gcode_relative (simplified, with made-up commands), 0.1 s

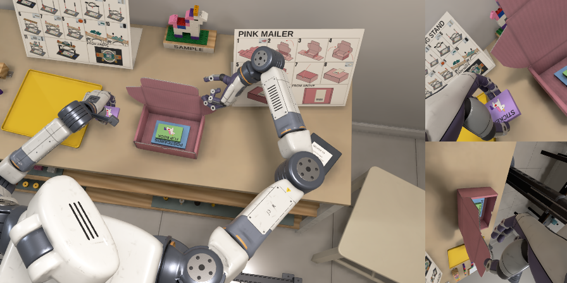R 604 -111 262, 15 92 -37, -76 -14 -64, 40, tips 15 19 124, 23 74 125, 6 74 125, -10 40 66, -22 39 59. L 516 214 121, 2 1 -100, -100 -3 -2, 49, tips 14 -11 124, 24 -76 126, 7 -76 125, -10 -42 56, -22 -42 51. Base. Camera 48 -254 1330, 34 8 -94, 23 -97 0

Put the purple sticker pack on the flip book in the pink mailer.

T1 G91 G1 X0.0 Y0.0 Z0.0 A0.0 B0.0 C0.0 S40.3
T2 G91 G1 X-0.4 Y-18.1 Z-0.3 A0.0 B0.0 C0.0 S34.7
